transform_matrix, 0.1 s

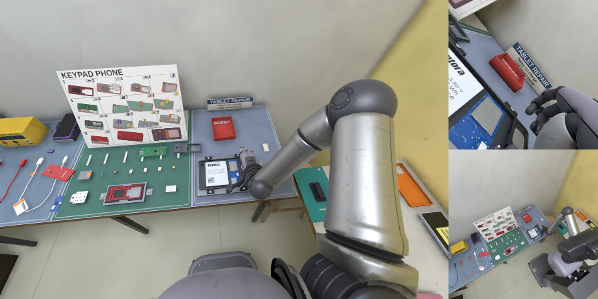R 464 -117 847, 38 0 -93, 93 0 38, 29, tips 12 11 90, 13 68 91, 5 37 62, -8 34 56. Base. Camera 123 -9 1442, 57 -6 -82, -11 -99 0
matrix: -0.002 0.927 0.376 0.464 1.000 0.001 0.002 -0.117 0.002 0.376 -0.927 0.847; gripper: 0.029; thumb: 0.012 0.011 0.090; index: 0.013 0.068 0.091; middle: 0.005 0.037 0.062; ring: -0.008 0.034 0.056
base: 0.000 0.000 0.000

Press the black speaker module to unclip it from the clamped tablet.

matrix: -0.009 0.978 0.209 0.462 1.000 0.006 0.015 -0.117 0.014 0.209 -0.978 0.843; thumb: 0.012 0.010 0.090; middle: 0.005 0.036 0.063
